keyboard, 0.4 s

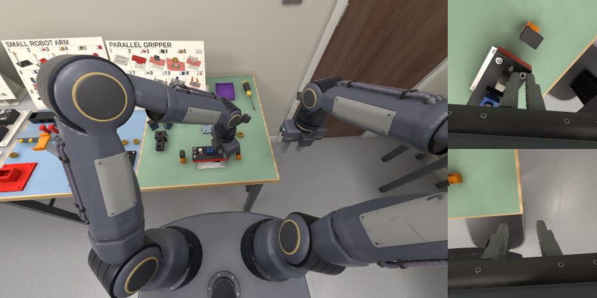R 221 499 313, 0 100 0, 100 0 8, 40. L 4 591 345, 0 100 0, 53 0 -85, 9. Base. Head -4 58. Camera 671, 0 85 53, 100 0 0

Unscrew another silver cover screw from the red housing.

L> d3 s2 q38 x3
